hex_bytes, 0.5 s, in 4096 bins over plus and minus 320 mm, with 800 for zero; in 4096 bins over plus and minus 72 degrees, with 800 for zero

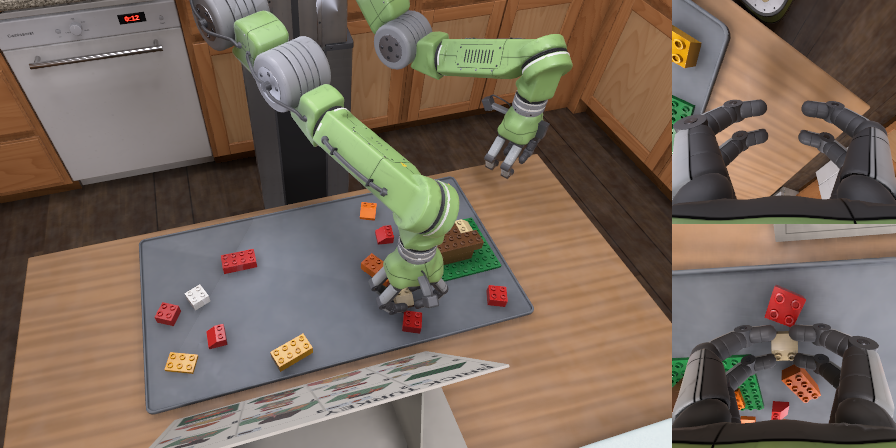R 126 784 484, 0 100 0, -97 0 -25, 12, tips 18 -15 129, 18 13 128, -18 18 130, -18 -17 130. L 368 752 802, 0 100 0, 68 0 73, 33, tips 18 25 130, 18 -25 130, -18 -25 131, -18 25 130. Base. Camera 806, 0 76 65, 100 0 0

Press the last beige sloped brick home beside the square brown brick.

7C37D770A7FF7FC8DEF6080080E7FE8007EE7FA8007E57F28008197F4800800800800800800BBB800800800800800800800800800800800800800800800
